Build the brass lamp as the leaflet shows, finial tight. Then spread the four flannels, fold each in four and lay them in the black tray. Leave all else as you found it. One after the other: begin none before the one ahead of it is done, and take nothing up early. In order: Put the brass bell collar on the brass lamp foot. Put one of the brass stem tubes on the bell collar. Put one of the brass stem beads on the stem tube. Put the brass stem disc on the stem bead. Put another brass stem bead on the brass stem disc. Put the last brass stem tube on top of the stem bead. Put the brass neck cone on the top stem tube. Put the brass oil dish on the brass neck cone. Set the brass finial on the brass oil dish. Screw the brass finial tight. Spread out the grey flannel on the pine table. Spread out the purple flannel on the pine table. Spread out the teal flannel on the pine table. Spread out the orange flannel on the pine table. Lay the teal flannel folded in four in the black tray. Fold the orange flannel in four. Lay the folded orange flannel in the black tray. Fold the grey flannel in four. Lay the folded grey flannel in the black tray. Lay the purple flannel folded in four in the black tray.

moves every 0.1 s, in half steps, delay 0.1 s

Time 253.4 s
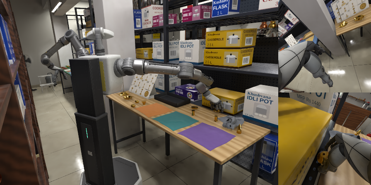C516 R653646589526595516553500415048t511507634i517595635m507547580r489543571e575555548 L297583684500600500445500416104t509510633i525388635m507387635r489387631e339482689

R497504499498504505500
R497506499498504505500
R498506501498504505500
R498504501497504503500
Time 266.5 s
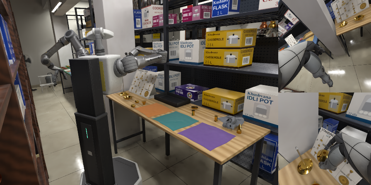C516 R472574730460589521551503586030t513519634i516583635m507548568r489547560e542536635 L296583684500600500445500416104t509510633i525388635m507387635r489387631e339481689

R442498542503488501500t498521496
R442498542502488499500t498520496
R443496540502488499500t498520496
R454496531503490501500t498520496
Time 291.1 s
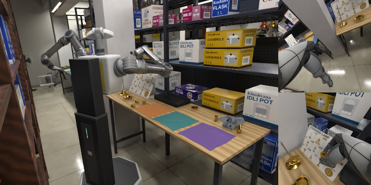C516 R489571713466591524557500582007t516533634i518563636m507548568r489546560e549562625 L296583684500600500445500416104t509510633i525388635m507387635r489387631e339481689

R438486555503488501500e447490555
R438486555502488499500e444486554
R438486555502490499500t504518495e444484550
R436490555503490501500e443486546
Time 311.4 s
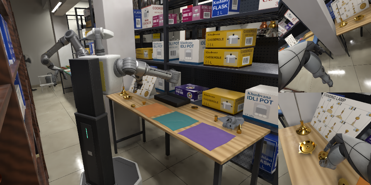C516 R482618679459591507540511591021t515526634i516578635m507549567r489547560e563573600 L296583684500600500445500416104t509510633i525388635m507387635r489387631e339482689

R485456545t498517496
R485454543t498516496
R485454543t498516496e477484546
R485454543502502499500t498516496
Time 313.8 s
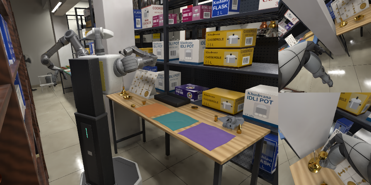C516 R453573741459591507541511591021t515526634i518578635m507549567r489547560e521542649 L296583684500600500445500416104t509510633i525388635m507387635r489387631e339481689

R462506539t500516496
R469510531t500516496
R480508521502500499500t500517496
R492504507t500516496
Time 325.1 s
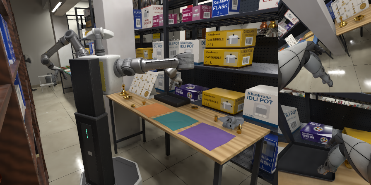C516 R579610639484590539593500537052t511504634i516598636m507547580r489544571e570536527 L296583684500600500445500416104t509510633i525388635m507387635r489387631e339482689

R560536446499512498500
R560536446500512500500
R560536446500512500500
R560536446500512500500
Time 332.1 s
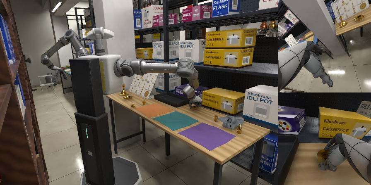C516 R613644610493591542599500517033t513517634i516584635m507548568r489547560e568544521 L297583684500600500445500416104t509510633i525388635m507387635r489387631e339482689

R496474500t500517497
R496476500t500517497
R497480499t500517497
R499484496t500517497
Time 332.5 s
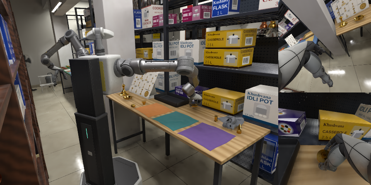C516 R612640610493591542599500517033t513517634i516584635m507548568r489547560e568541520 L297583684500600500445500416104t509510633i525388635m507387635r489387631e339482689

Rt499517497
R497494499t499517497
Rt499517497i502483497
Rt499517497
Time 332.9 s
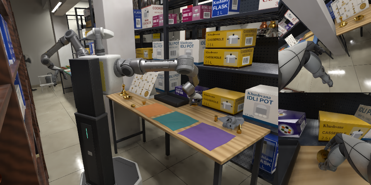C516 R612639610493591542599500517033t513517634i516584635m507548568r489547560e568540520 L297583684500600500445500416104t509510633i525388635m507387635r489387631e339482689

R497496499t499517497
R494482500t499517497
R486464503500498500500t499517497
R479444506t499517497
R472432511500496500500t499517497
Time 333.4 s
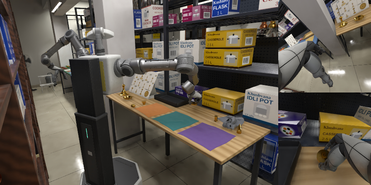C516 R610634610493591542598500517033t513517634i516584635m507548568r489547560e567535519 L297583684500600500445500416104t509510633i525388635m507387635r489387631e339482689

R469430514500494500500t499517497
R465436520500494500500t499517497
R458444530500492500500t499517497
R455450537500490500500t499517497
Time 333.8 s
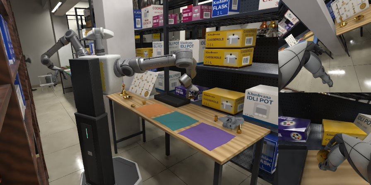C516 R603620615492591541598499521033t513517634i516584635m507548568r489547560e565528517 L297583684500600500445500416104t509510633i525388635m507387635r489387631e339482689

R452456541501490502500t499517497
R450456541501490502500t499517497
R450456541500490500500t499517497
R450454541500490500500t499517497
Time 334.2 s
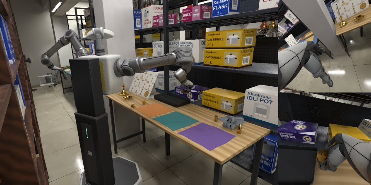C516 R592611624489591541596500528033t513517634i516584635m507548568r489547560e566527519 L297583684500600500445500416104t509510633i525388635m507387635r489387631e339481689

R448456542501490502500t499517497
R450456541500490500500t499517497
R450456541502490499500t499517497
R450454541502490499500t499517497
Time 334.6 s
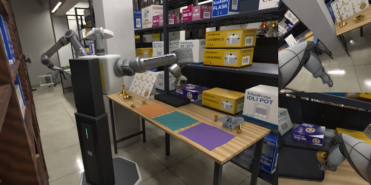C516 R582601633486591539594499535033t513517634i516584635m507548568r489547560e567528522 L297583684500600500445500416104t509510633i525388635m507387635r489387631e339482689

R450456541501490502500t499517497
R450458541501490502500t498517497
R450462541500490500500t498517497e515512539
R447466545500490500500t498517497
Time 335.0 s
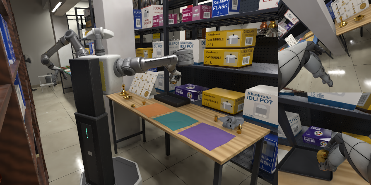C516 R570592643483591539591500542033t513517634i516584635m507548568r489547560e571531529 L297583684500600500445500416104t509510633i525388635m507387635r489387631e339482689

R443472546500490500500t498517497
R443476546500490500500t498517497
R443480546501488502500t498517497
R441480547503488501500t498517497
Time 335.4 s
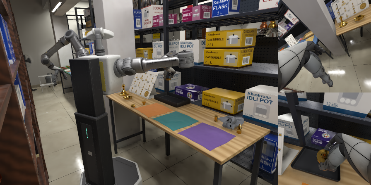C516 R558587654480591537587500549033t513517634i516584635m507548568r489547560e574536541 L297583684500600500445500416104t509510633i525388635m507387635r489387631e339482689

R441480547502488499500t498517497
R441480547500488500500t498517497
R443482546500488500500t498517497
R443482546500488500500t498517497
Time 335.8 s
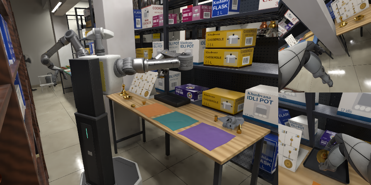C516 R545583665476591535583500556033t513517634i516584635m507548568r489547560e577541557 L296583684500600500445500416104t509510633i525388635m507387635r489387631e339482689

R443480546503490501500t498517497
R441480547503490501500t498517497
R441480547500488500500t498517497
R443480546500488500500t498517497
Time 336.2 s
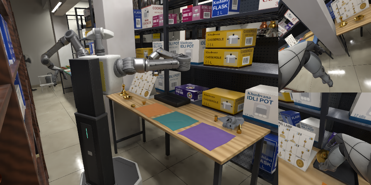C516 R532580676473591533578500563033t513517634i516584635m507548568r489547560e576544574 L296583684500600500445500416104t509510633i525388635m507387635r489387631e339482689

R443480546500488500500t498517497i502483497
R443480546502488499500t498517497
R442482544502490499500t498517497
R442486544501490502500t498517497
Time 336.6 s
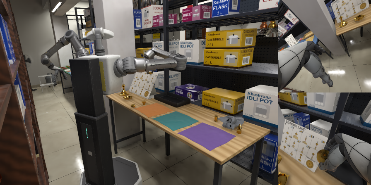C516 R519576686471591531572499570033t513517634i517584635m507548568r489547560e572544590 L296583684500600500445500416104t509510633i525388635m507387635r489387631e339482689

R440490545501488502500t498517497
R440492545502488499500t498517497
R440492543502488499500t498517497
R440492543502490499500t498517497
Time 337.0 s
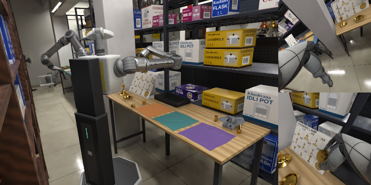C516 R506575697468591528565500576033t513517634i517584635m507548568r489547560e566544605 L296583684500600500445500416104t509510633i525388635m507387635r489387631e339482689

R440492543503490501500t498517497
R440494543501488502500t498517497
R440494543500488500500t498517497
R440494543502488499500t498517497
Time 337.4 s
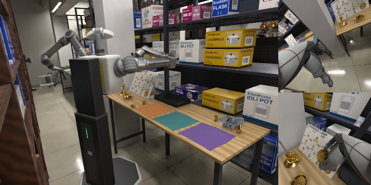C516 R492574708466591525559500581033t513517634i517584635m507548568r489547560e558544618 L296583684500600500445500416104t509510633i525388635m507387635r489387631e339482689

R440492543503490501500t498517497
R440494543501490502500t498517497
R440494545502488499500t498517497
R440494545502488499500t498517497
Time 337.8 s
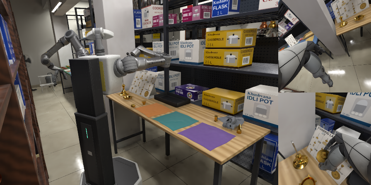C516 R478573718464591521551500586033t513517634i517584635m507548568r489547560e548543630 L296583684500600500445500416104t509510633i525388635m507387635r489387631e339482689

R440492543503490501500t498517497
R440494543503490501500t498517497
R443494546503492501500t498517497e439506546
R446496549500494500500t498517497
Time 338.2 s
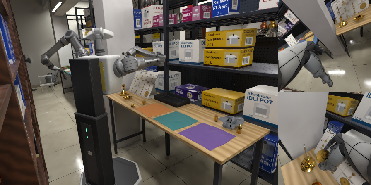C516 R465573729462591519544500590033t513517634i517584635m507548568r489547560e536543640 L296583684500600500445500416104t509510633i525388635m507387635r489387631e339482689

R447496551500496500500t498517497
R447496551503496501500t498517497
R449500550t498517497
R453504549503498501500t498517497
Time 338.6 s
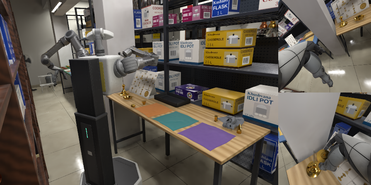C516 R453573741461591517540500591033t513517634i517584635m507548568r489547560e522542648 L296583684500600500445500416104t509510633i525388635m507387635r489387631e340482689

R463508538t498517497
R478510526t498517497
R492504512t498517497
Rt498517497
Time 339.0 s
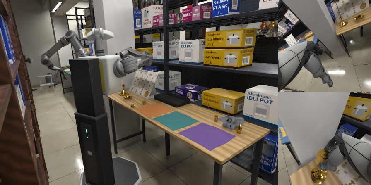C516 R445576749461591517540500592033t513517634i517584635m507548568r489547560e513542652 L296583684500600500445500416104t509510633i525388635m507387635r489387631e340482689

Rt498517497
Rt498517497
Rt498517497
Rt498517497
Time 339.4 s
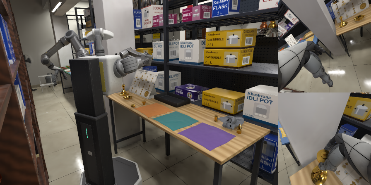C516 R445576749461590517540500592033t513517634i517584635m507548568r489547560e514542652 L296583684500600500445500416104t509510633i525388635m507387635r489387631e340482689

R500496496t498517497
R502496493t498517497
Rt498517497
Rt498517497
Rt498517497
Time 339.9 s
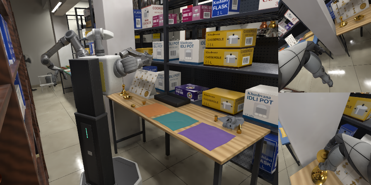C516 R445576749461590517540500592033t513517634i517584635m507548568r489547560e514542652 L296583684500600500445500416104t509510633i525388635m507387635r489387631e340482689

Rt498517497
R501498497499500496500t498517497
R502506499495500493500t498517497
R502506499496500495500t498517497
Rt498517497
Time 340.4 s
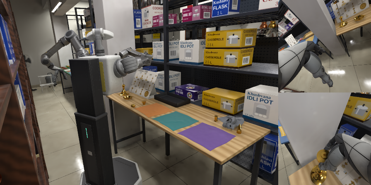C516 R446577749464592515540501592033t513517634i517584635m507548568r489547560e512542652 L296583684500600500445500416104t509510633i525388635m507387635r489387631e340482689

Rt498517497
R502496495t498517497
Rt498517497
Rt498517497
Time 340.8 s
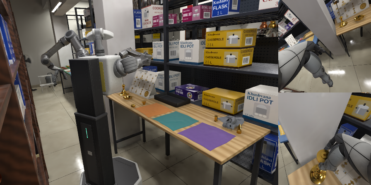C516 R446577749464592515540501592033t513517634i517584635m507548568r489547560e512542652 L296583684500600500445500416104t509510633i525388635m507387635r489387631e340482689

Rt498517497
R501498497t498517497
R501502497t498517497
R500504496t498517497
R500506496t498517497
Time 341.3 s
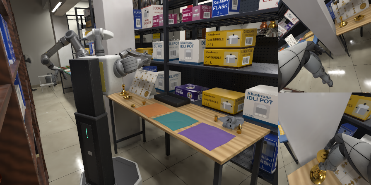C516 R446578749464592515540501592033t513517634i517584635m507548568r489547560e512542652 L296583684500600500445500416104t509510633i525388635m507387635r489387631e340482689

R500506496t498517497
Rt498517497
R500498496t498517497
Rt498517497
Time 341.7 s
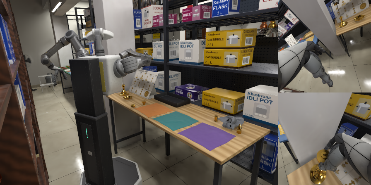C516 R446580749464592515540501592033t513517634i517584635m507548568r489547560e512543652 L296583684500600500445500416104t509510633i525388635m507387635r489387631e340482689

Rt498517497
Rt498517497
R502498495t498517497
R502508495t498517497
R501520497t498517497
R501532497t498517497
R500542496500500500500t498517497
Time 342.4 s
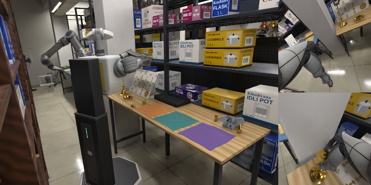C516 R446583749464592515540501592033t513517634i517584635m507548568r489547560e512546652 L296583684500600500445500416104t509510633i525388635m507387635r489387631e340482689

R500548496t498517497
R500546496t498517497
R500536496t498517497
R502526495t498517497
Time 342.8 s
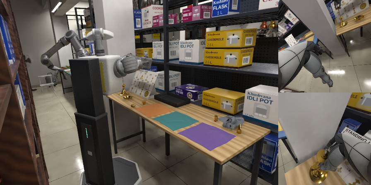C516 R446594749464592515540501592033t513517634i517584635m507548568r489547560e512551652 L296583684500600500445500416104t509510633i525388635m507387635r489387631e340482689

Rt498517497
R500498496t498517497
Rt498517497
R501496497t498517497
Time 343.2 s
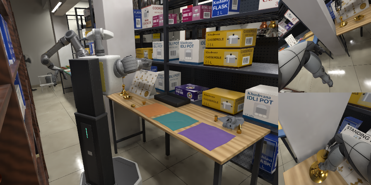C516 R446597749464592515540501592033t513517634i517584635m507548568r489547560e512552652 L296583684500600500445500416104t509510633i525388635m507387635r489387631e340482689

R501498497t498517497
R500508496t498517497
R500520496t498517497
R501534497t498517497
R503546497t498517497e490538497
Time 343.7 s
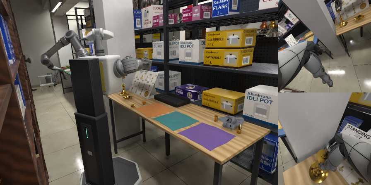C516 R446600749464592515540501592033t513517634i517584635m507548568r489547560e512554651 L296583684500600500445500416104t509510633i525388635m507387635r489387631e340482689

R501552497t498517497e487538499
R500550496t498518497
R500538496t498518497
R500526496t498517497
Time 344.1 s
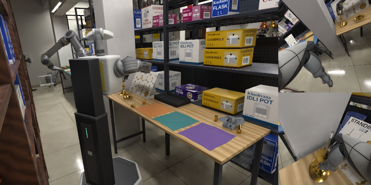C516 R446612749464592515540501592033t513517634i517584635m507548568r489547560e511561651 L296583684500600500445500416104t509510633i525388635m507387635r489387631e340482689

R501512497t498518497
Rt498518497
Rt498518497
Rt498518497
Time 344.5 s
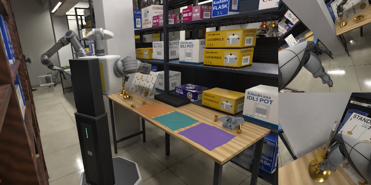C516 R446615749464592515540501592033t513517634i517584635m507548568r489547560e510562650 L296583684500600500445500416104t509510633i525388635m507387635r489387631e340482689

R500496496t498513498i501487498
Rt499504500i500496500
Rt500499500i500501500
hold
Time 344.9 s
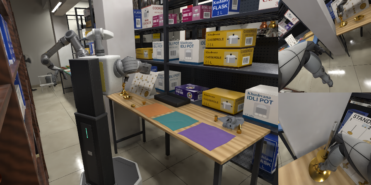C516 R446615749464592515540501592034t513516634i516584635m507548568r489547560e510562650 L296583684500600500445500416104t509510633i525388635m507387635r489387631e340482689

Ri500501500
Rt500499500i500501500
Rt499497500i500503500
Rt499493500i500507500m500499504r500499503
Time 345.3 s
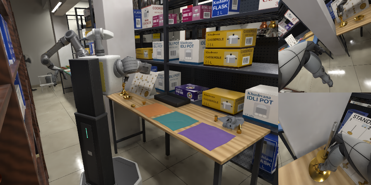C516 R446615749464592515540501592037t513514634i516587635m507548568r489547560e510562650 L296583684500600500445500416104t509510633i525388635m507387635r489387631e340482689

Rt499491500i500509500m500499506r500499506
Rt499492500i500509500m500500506r500499506
Rm500500507r500499506
Rm500500506r500498505
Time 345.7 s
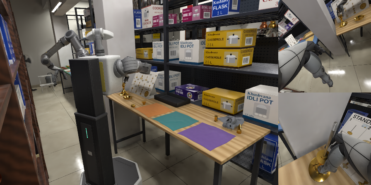C516 R446615749464592515540501592051t511505634i516597635m507548575r489545567e510562650 L296583684500600500445500416104t509510633i525388635m507387635r489387631e340482689

Rm500499505r500498504
hold
hold
R513490490t501503500i500496500
R528482485t501505500i500495500
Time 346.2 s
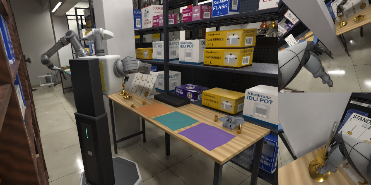C516 R446615749464592515540501592051t511505634i516597635m507547580r489543571e512562650 L296583684500600500445500416104t509510633i525388635m507387635r489387631e340482689

R545474478i500495500
R552468469t500504500i500497500
R550474457500502500500t500509500i500491500m500500498r500500498
R541482445500504500500t500501500i500499500m500501500r500500501e554502472
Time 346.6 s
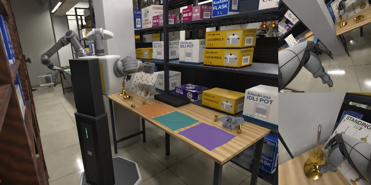C516 R456609744464592516540500592043t512510634i516592635m507547580r489543571e524559645 L296583684500600500445500416104t509510633i525388635m507387635r489387631e340482689

R532490434499506503500m500500501r500500501
R527496427499506503500i500504500
R526498425501506502500
R526498425501506502500
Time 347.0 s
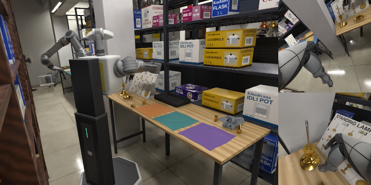C516 R463608730464591518544500590042t512511634i516591635m507547581r489543571e536561637 L296583684500600500445500416104t509510633i525388635m507387635r489387631e340482689

R524498426501506502500
R524498426498508501500
R523502427498508501500
R521506427501508502500e533516463
